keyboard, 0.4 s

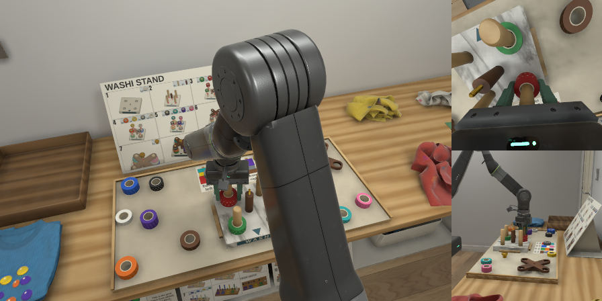R -15 679 545, 0 100 0, -100 0 1, 49. Base. Camera 741, -2 68 73, 100 3 0

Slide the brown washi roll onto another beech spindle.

> r4 w1 z10
